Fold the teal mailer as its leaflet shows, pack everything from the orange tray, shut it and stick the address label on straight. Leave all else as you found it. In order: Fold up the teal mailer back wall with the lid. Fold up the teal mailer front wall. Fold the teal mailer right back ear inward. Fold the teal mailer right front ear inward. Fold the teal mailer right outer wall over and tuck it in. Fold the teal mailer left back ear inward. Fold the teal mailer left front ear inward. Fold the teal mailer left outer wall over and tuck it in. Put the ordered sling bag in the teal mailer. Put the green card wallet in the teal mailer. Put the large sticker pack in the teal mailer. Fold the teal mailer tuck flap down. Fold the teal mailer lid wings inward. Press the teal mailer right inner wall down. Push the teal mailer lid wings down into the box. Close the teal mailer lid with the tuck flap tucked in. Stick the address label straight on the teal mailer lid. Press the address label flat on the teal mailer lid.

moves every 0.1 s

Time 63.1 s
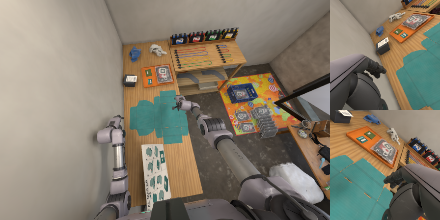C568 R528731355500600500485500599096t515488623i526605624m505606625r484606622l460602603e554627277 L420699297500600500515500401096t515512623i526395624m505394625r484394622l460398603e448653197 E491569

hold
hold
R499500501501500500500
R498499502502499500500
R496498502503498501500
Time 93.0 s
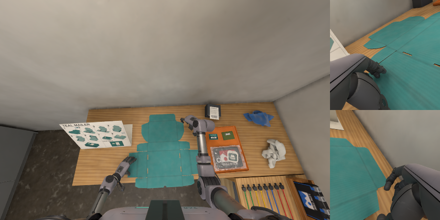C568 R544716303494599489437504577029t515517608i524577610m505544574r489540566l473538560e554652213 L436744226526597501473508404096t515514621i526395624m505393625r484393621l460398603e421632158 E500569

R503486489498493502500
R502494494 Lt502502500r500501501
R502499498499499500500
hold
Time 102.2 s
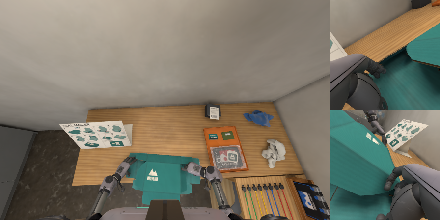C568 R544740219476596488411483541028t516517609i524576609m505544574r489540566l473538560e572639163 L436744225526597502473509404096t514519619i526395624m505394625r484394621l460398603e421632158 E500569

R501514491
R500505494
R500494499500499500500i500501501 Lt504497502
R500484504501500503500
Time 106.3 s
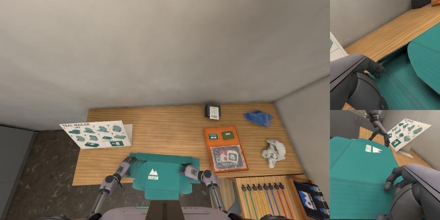C568 R539738214475596489412482543028t516517609i524576610m505544574r489540566l473538560e568637159 L436744225526597502473509404096t514519619i526395624m505393625r484393621l460398603e421632158 E500569

R503466528499495504500
R504466536496493502500
R504470542493492500500 Lt502498501r500503501
R505476545491496498500
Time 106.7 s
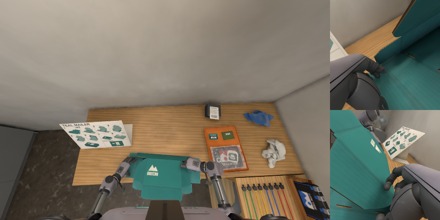C568 R540725228473595482408481536029t516517609i524577611m505544574r489540566l473538560e571640165 L436744225526597502473509404096t514518619i526395624m505394625r484393622l460398603e421632158 E500569

R506482542491501497500i500500499
R509490530495507495500i500499499 L502510497
R511496517500512492500 Lr500503500
R513498511503514491500
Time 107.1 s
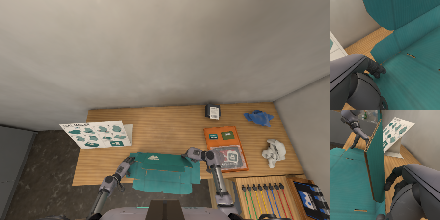C568 R544720242479595477411491545029t516517609i524577610m505544574r489540566l473538560e571644172 L436744225526597502473510404096t514519619i526395624m505394625r484394622l460398603e421632158 E500569

R513498511504514491500
R516499510503513492500
R518500507502510494500
R522501504501506496500 Lr500503502
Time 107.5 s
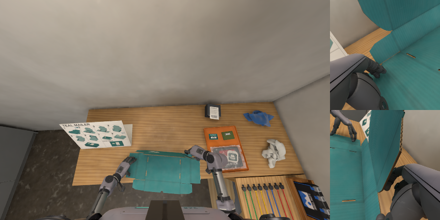C568 R550720247486598484420498560029t516517609i524577610m505544574r489540566l473538560e572642168 L436744225526597502473509404096t515519619i526395624m505394625r484394621l460398603e421632158 E500569

R524502502 Lm500500501
R524502501500501499500
R521501501
R513501500
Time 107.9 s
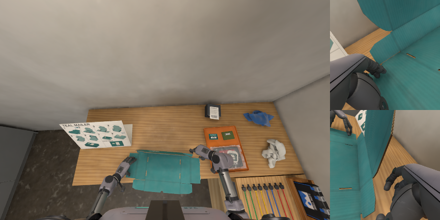C568 R559720248487598485422500563029t516517609i524577610m505544574r489540566l473538560e582639169 L436744225526597502473510404096t515519619i526395624m505393625r484393622l460398603e421632158 E500569

hold
hold
hold
R495502501497498501500
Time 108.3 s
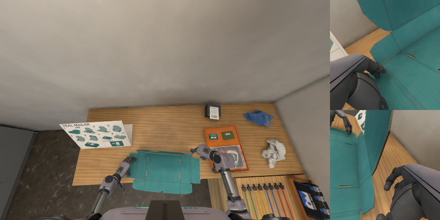C568 R560721248487598484422500562029t516516609i524577610m505544574r489540566l473538560e583639169 L436744225526597502473510404096t515519619i526395624m505393626r484393622l460398603e421632158 E500569

R487506503495495503500
R478510507493492504500
R473512508490490505500
R468513510489489507500
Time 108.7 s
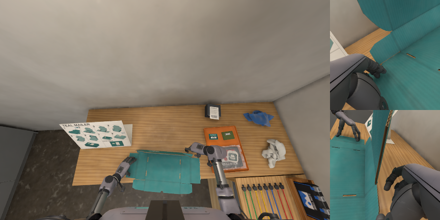C568 R550725250483594470415501552029t516516609i524577610m505544574r489540566l473538560e574646179 L436744225526597502473510404096t515519619i526395624m505394626r484394622l460398603e421632158 E500569

R468512509489488507500
R472508504491489505500
R479503497494490503500 Lm500500499
R488500488500490501500
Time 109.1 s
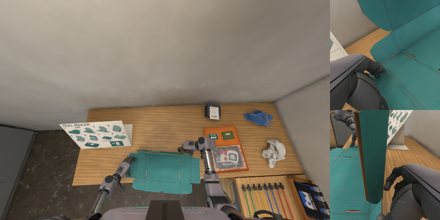C568 R538728251482589458407499537029t516517609i524576610m505544574r489540566l473538560e562651193 L436744225526597502473510404096t515519619i526395624m505394625r484394622l460398603e421632158 E500569

R496497484506491499500
R500497479509493499500
R500499479511495500500 Lt501497502m500500501
R500502475512498501500
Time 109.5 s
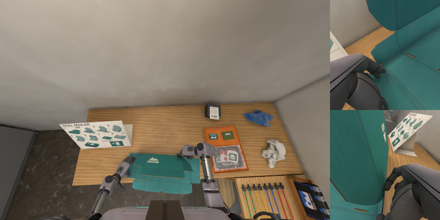C568 R537727243487594470404495528029t516517609i524576610m505544574r489540566l473538560e559649184 L436744225526597502473510404096t515519619i526395624m505393625r484394622l460398603e421632158 E500569

R500505470511500502500 Lr500503501
R500511467510501501500
R499516468510501500500
R499521469509501499500
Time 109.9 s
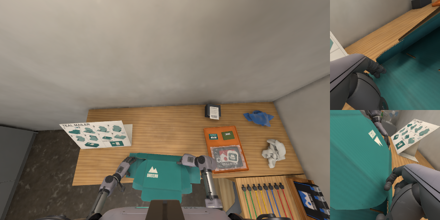C568 R536732230485598485404490528029t516517609i524576609m505544574r489540566l473538560e559643169 L436744225526597502473509404096t514519619i526395624m505393625r484394622l460398603e421632158 E500569

R499524473508500499500
R500524480506500499500
R501522484504500498500
R502516488501500498500i500501503
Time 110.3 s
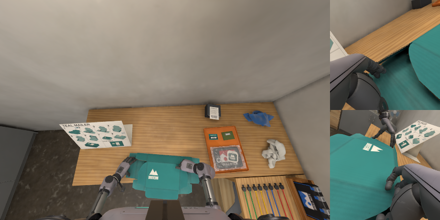C568 R535740224485599494405487528028t516517609i524575604m505544574r489540566l473538560e559641165 L436744225526597502473509404096t514519619i526395624m505394625r484394622l460398603e421632158 E500569

R503510493i500502506
R504500500497499498500i500502508
R504489508496499499500i500503508
R504480521494499500500i500503507 Lm500501500
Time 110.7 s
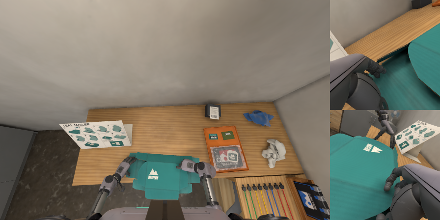C568 R536736225485598489404488527028t516517609i524576611m505544574r489540566l473538560e559641165 L436744225526597502473509404096t515519619i526395624m505393625r484393622l460398603e421632158 E500569

R503475533491499501500i500504504
R504477539488499499500i500502502
R504482540486500498500 Lm500501500
R503491536485501498500i500499498
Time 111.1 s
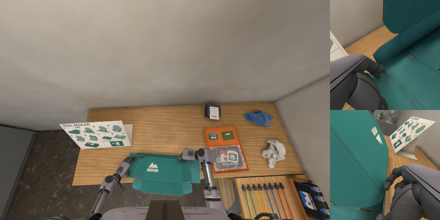C568 R537727241486595472404494528030t516517609i524579613m505544574r489540566l473538560e559647177 L436744225526597502473509404096t515519619i526395624m505393625r484393622l460398603e421632158 E500569

R504497531485503499500i500498497
R509501524487506500500i500498497
R518503518490507500500
R530502511494505500500
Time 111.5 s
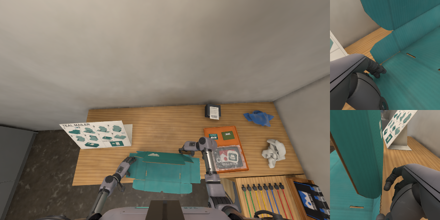C568 R542728250483589457407500536029t516517609i524576610m505544574r489540566l473538560e563651193 L436744225526597502473509404096t515519619i526395624m505394625r484394622l460398603e421632158 E500569

R539500504498503500500
R538499500
R531499500
R517499500
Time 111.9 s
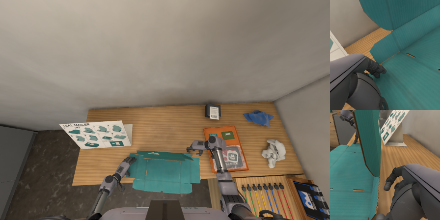C568 R555727251482588456407500538029t516517609i524576610m505544574r489540566l473538560e576649195 L436744225526597502473509404096t515519619i526395624m505394625r484393622l460398603e421632158 E500569

hold
hold
hold
R506501492501503499500
R511502484503507498500
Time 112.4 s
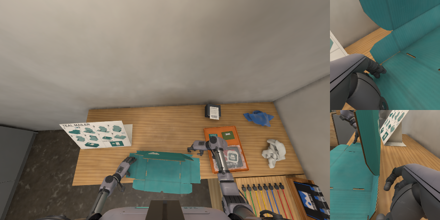C568 R557727250482589458408500540029t516517609i524576610m505544574r489540566l473538560e579648193 L436744225526597502473509404096t515519619i526395624m505394625r484394622l460398603e421632158 E500569

R515503474505511497500
R515504468507514496500 Lt500497501
R512506462507516496500
R507507461508517496500
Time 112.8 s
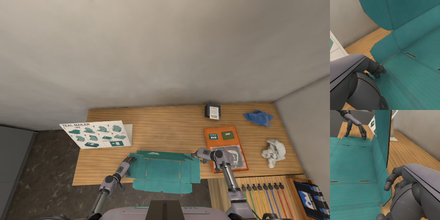C568 R563729238479593469418501557029t516517609i524576610m505544574r489540566l473538560e586640175 L436744225526597502473509404096t514519619i526395624m505394625r484393621l460398603e421632158 E500569

R502508460508517496500
R499510460508516497500 Lt501497502
R496512460509516497500
R494513458509517497500
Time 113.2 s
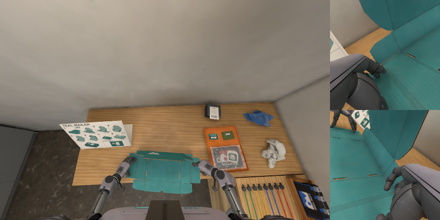C568 R562734221479597486434496575029t516517609i524576610m505544574r489540566l473538560e585630156 L436744225526597502473509404096t514519619i526395624m505394625r484393621l460398603e421632158 E500569

R492514458509517498500 L502508497
R493516457509516499500 Lr500504502
R496518462507514499500 L502507497
R498520470506511499500 L502506497
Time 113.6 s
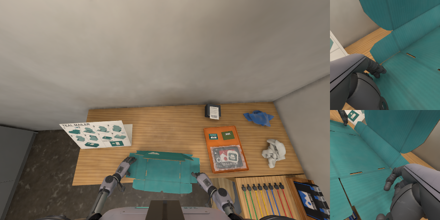C568 R559741204480598503454487588029t516517609i524576610m505544574r489540566l473538560e581624147 L436744225526597502473509404096t514518619i526395624m505394625r484393622l460398603e421632158 E500569

R500519486504507499500
R502517504
R502510516501499501500
R503503520500496501500 Lr500505501
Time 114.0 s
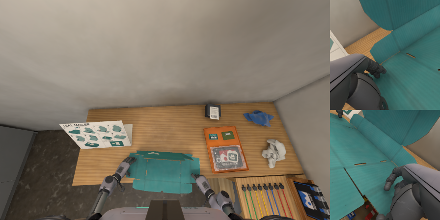C568 R559747203481598508459484590029t516516609i524576610m505544574r489540566l473538560e581628152 L436744225526597502473509404096t515518619i526395624m505394625r484393622l460398603e421632158 E500569

R504499521500495500500
R504499524500495500500
R503500524500495500500t499501499 L503506497r501506501
R502500527501495500500t497503499
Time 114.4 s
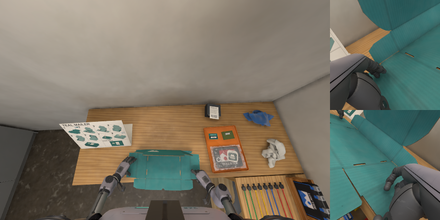C568 R560747210480598506453485587032t520513610i524576610m505544574r489540566l473538560e581630155 L436744225526596502475509404096t517517620i526395624m505393625r484392621l460398603e421632158 E500569

R501496523502496500500t495505498 Lt497499500m500501500
R499490514t490508498 Lt497500500
R499490509t488511496 Lm500501501r501507502
R501493509t488513494 Lm500501501
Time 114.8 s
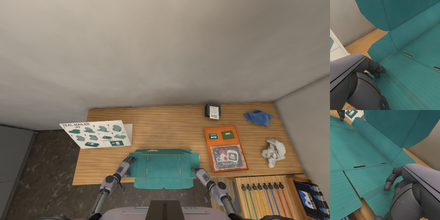C568 R560744214480598506450484585030t515515609i524576610m505544574r489540566l473538560e581630154 L436744225526596502475509404096t518516620i526395624m505393625r484393621l460398603e421632158 E500569

Rt496507496 Lt495499500r501507502
Lt494499500r501506502
Rt500502499 Lt493499500
Rt501500500 Lm500501500
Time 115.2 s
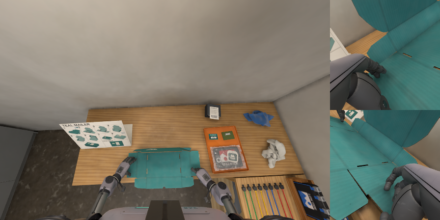C568 R560744213480598506450484585024t512521606i524576610m505544574r489540566l473538560e582629154 L436744225527596502475509403096t517516620i526395624m505393625r484394621l460398603e421632157 E500569

Rt501499501 L501503497t493499500r501506503
Rt502498501 L500495499500501500500t492499500
Rt502498501 L501487500500503501500
Rt502497501 L506484502501508502500t498499501r500499499
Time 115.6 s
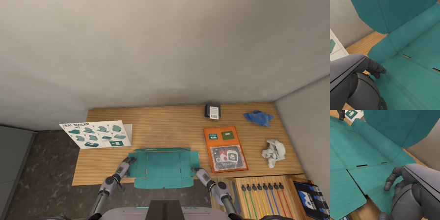C568 R560744213480598506450484585026t514519607i524576610m505544574r489540566l473538560e582629154 L436741225526597502474509404096t510515620i526395624m505394625r484399624l460398603e421630155 E500569

R499500497 L513486503502513503500t504497502r500495498
R498499489500499500500t501498501 L518489503502516504500t505497502
R492497481501498501500 L520492503502517505500r500497499
R479493478503496504500 L522495504502518505500t502499501
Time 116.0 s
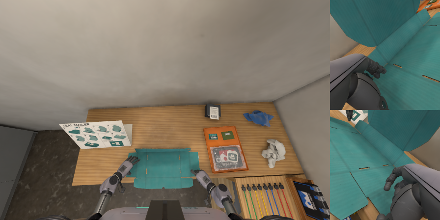C568 R559743209479598507448483584029t515516608i524576610m505544574r489540566l473538560e581628152 L443736226520598499453509412096t514513622i526395624m505394625r484394622l460398603e426630153 E500569

R468492477504495506500 L522497506502518505500
R462494475505493507500 L523500506503518504500
R462498473505492508500 L524502505503517504500
R462502474505492509500 L525504505502517504500
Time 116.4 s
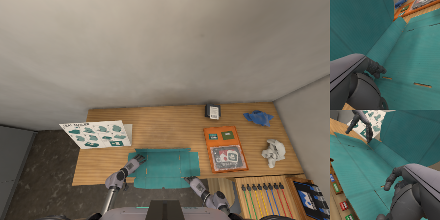C568 R543741198469594511443472577029t516516608i524576610m505544574r489540566l473538560e575627148 L453736228512599499431508429096t515512623i526395624m505394625r484394622l460398603e435634155 E500569

R460505476506491510500 L526505506502518504500
R459507481506490511500 L524506506503518503500
R462511488505491510500 L524507505503517503500
R475520498503494507500 L523507504502517503500
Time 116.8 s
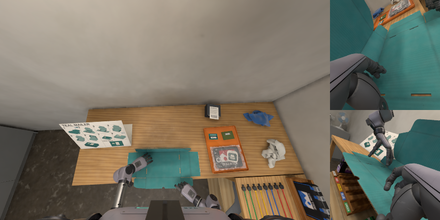C568 R525743190454588514438457566029t516516608i524576610m505544574r489540566l473538560e567633154 L463738231507600501414506450096t515512623i526395624m505394625r484394622l460398603e447639161 E500569

R488522507501497504500 L520509503502514502500
R496513514 L511514502501508501500
R499505514 L503516500500503501500
R500501507 L500513499
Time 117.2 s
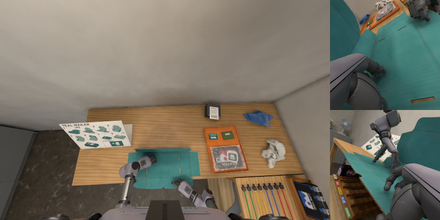C568 R522749194451586514438454564029t516516608i524576610m505544574r489540566l473538560e565640164 L469744231504600501407504463096t515512623i526395624m505394625r484394622l460398603e452642167 E500569

L500509499
Lm500499501
hold
L499508499t500497501m500498501
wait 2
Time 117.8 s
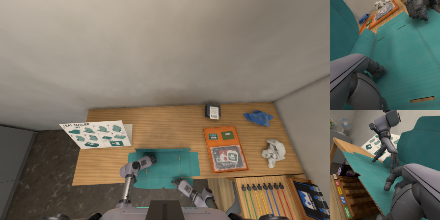C568 R522749195451586514438455564029t516516608i524576610m505544574r489540566l473538560e565640164 L469744232504600502407504463096t515513622i526395624m505394625r484394622l460398603e452642167 E500569

Lt500497501
R500500501
Lt500496501
R500499501 Lm500497501
R500499501
Lt500498500
Lt499500500
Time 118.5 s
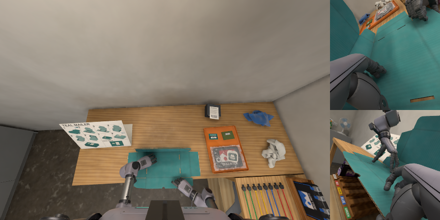C568 R521749195451586514438455564029t516516608i524576610m505544574r489540566l473538560e565640164 L469744232504600502407505463096t515513622i526395624m505394625r484394622l460398603e452642167 E500569

R500491499500501500500 Lt499501499
R499480498500502500500 Lt499504499
R498472501500503500500t499501500
R499468506501504499500 Lt499502499m500496501
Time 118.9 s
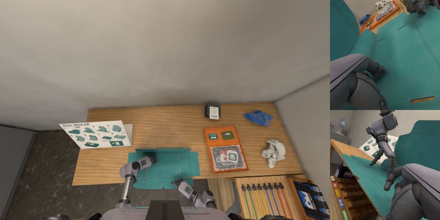C568 R521742195451586515440455566030t515515609i524576610m505544574r489540566l473538560e565635155 L469744232505600502407505463096t515514622i526395624m505395625r484394622l460398603e452642167 E500569

R500467513501505499500
R501470521501505500500t501503498
R502477528501505500500 Lt499503499m500496501
R501485533501506500500 Lt499503499
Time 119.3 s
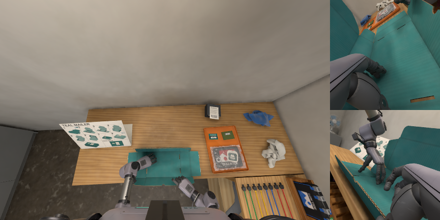C568 R521730203453586519445454569031t515514609i524576610m505544574r489540566l473538560e564627147 L469744232506600503407506463096t515513622i526395624m505394625r484394622l460398603e451642167 E500569

R501496534501506501500t501504498
R501505536502506501500t501504498 Lm500496500
R500514534503505501500t500505498
R499520531503503501500t499503499 Lm500499500
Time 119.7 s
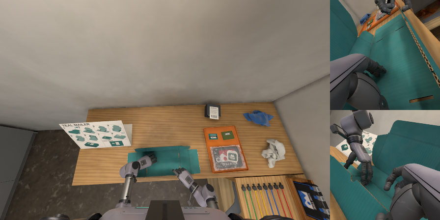C568 R521731217453585525451451573027t517518607i524576610m505544574r489540566l473538560e563632152 L469744232504600502408505462096t515514621i526395624m505391625r484394622l460398603e452642167 E500569

R500521525499502499500t498501500
R500518517496501497500 Lm500501501
R500512509496500497500t497499501
Rt496497501 Lm500501501
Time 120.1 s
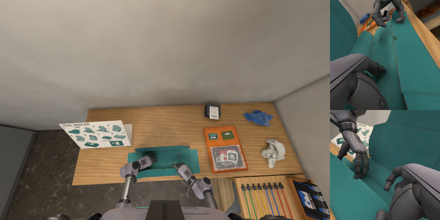C568 R522737224455586523452455575024t519521606i524576610m505544574r489540566l473538560e562637158 L469744232504600502408505462096t515515621i526395624m505391625r484394622l460398603e452642167 E500569

R499503503502500500500t494496502 Lm500502501
R499497501505500502500t494495502
R500490490505499502500t493495502 Lm500503501
R501484478502497501500t494496501
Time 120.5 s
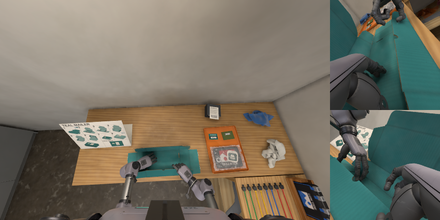C568 R521734223454585526453451573028t515517608i524576610m505544574r489540566l473538560e563635156 L469744232504600502408505462096t515515621i526395624m505391625r484394622l460398603e452642167 E500569

R501484468499495499500
R500486464498495499500 Lm500504501
R499488469499495499500
R499490477499496499500t502501500
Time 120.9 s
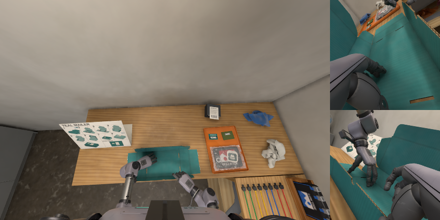C568 R521728209453586522447453571031t512514608i524576610m505544574r489540566l473538560e564627146 L469744232504600502408505462096t515516621i526395624m505392625r484394622l460398603e452642167 E500569

R499494488t503502500 Lm500504502
R500498495 Lm500505502
Rt502501500
R500500499
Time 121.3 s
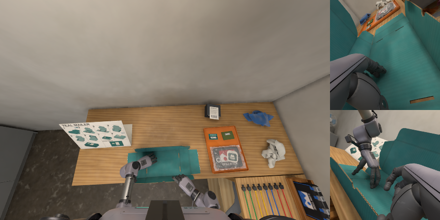C568 R521726206454586520446454570029t515516608i524576610m505544574r489540566l473538560e564625144 L470744232504600502407505462096t515516621i526395624m505392625r484394622l460398603e452642167 E500569

Lm500505502
R497505495500497500500 L497508497m500506502
R494510492500494500500 L497509497
R490513495500495500500 L497510497
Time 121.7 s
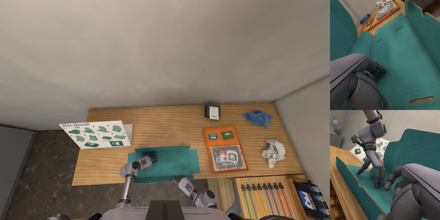C568 R520729204453586518442454567029t516516608i524576610m505544574r489540566l473538560e563626146 L470744232505600502407505462096t515516621i526395624m505392625r484394622l460398603e452642167 E500569

R486512500 L497511497m500507502
R486507508
R490500517500502500500
R495497525500504501500
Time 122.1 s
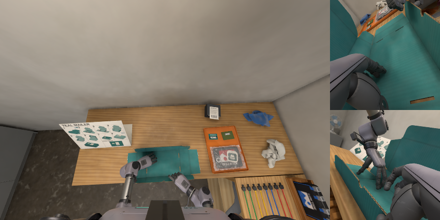C568 R515731209453586519443454568029t516516608i524576610m505544574r489540566l473538560e558629149 L470744232505600503407505462096t515516620i526395624m505393625r484394622l460398603e452642167 E500569

R498498529501505501500 L497511496
R499503532502505501500 Lm500507503
R499508531503505502500 Lm500507503
R499513528501504501500t498501500
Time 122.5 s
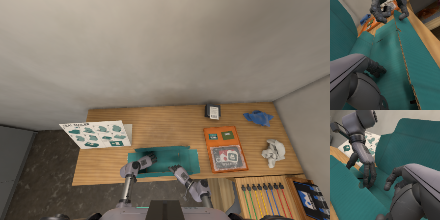C568 R514733222452584524449451571030t517516608i524576610m505544574r489540566l473538560e557634154 L470744232505600503408506462096t515516620i526395624m505393625r484394622l460398603e452642167 E500569

R499517525499502499500 Lm500508503
R498516518497500497500
R497514514496500496500 Lt499500500
R496511512497500497500t494499501
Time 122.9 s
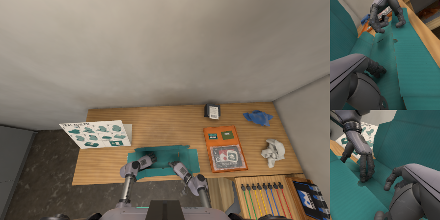C568 R515737226455587520448457574027t520518607i524576610m505544574r489540566l473538560e555638159 L470744233505600503408506462096t515517620i526395624m505394625r484394622l460398603e451642167 E500569

R496508509500500499500t492498502 Lm500507502
R496504507504500502500
R496499504508500504500t490497503
R498491493507499504500t490497503
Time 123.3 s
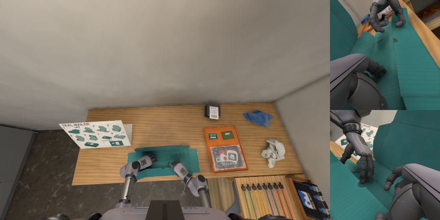C568 R514736226454586522449454573028t517517608i524576610m505544574r489540566l473538560e555637159 L470744232505600503408506462096t514517620i526395624m505393625r484394622l460398603e452642167 E500569

R500483479505498503500t490497502
R504481466502496501500 L497511496
R506483459499494499500
R508487466498494499500t499500500
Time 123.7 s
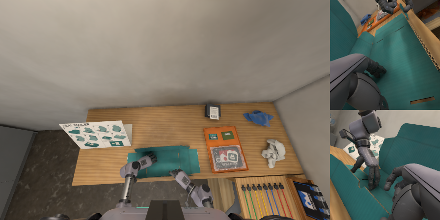C568 R516729212453586520445454569031t509515609i524576610m505544574r489540566l473538560e558630149 L470744232505600503408506462096t515517620i526395624m505393625r484394622l460398603e452642167 E500569

R510489475499496499500t502501500
R507493486t505501499
R502497494500499500500t506501499
hold
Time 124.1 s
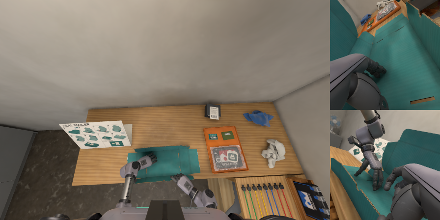C568 R519726207453586518443454568029t515516609i524576610m505544574r489540566l473538560e561626145 L470744232505600503408506462096t515517620i526395624m505393625r484394622l460398603e452642167 E500569

hold
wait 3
R499501499 Lt498499500
Lm500508503
hold
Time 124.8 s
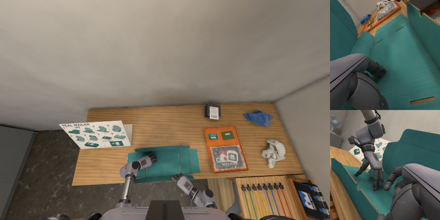C568 R518726207453586518442454568029t515516608i524576610m505544574r489540566l473538560e561626145 L470744232505600503408506462096t515517620i526395624m505393625r484394622l460398603e452642167 E500569

hold
R505496503499500497500 L498504498499500501500m500508502
R512491508499500493500 L499496499499500500500
R522488515498500490500 L502485499498498499500
